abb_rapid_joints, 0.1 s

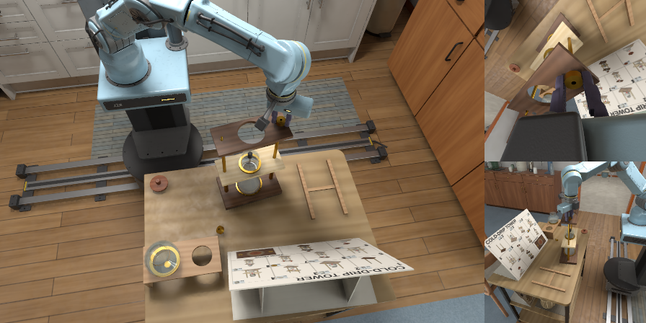R joints -33 46 26 61 -46 92 -125, 507 445 1069, 0 0 -100, 44 90 0, 23. Torso joints 530. Base. Camera 1002 275 1742, -49 8 -87, 15 99 0
MoveAbsJ [-32.7,45.8,26.1,61.1,-46.4,92.1,-125.1], vmax, fine, tool0;
g_MoveTo 23.3;
Set_torso [530.0];
Set_base [0.0,0.0,0.0];

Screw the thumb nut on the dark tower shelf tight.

MoveAbsJ [-35.2,45.2,21.5,61.2,-42.5,91.3,-101.0], vmax, fine, tool0;
g_MoveTo 15.4;
Set_base [0.0,0.1,0.0];
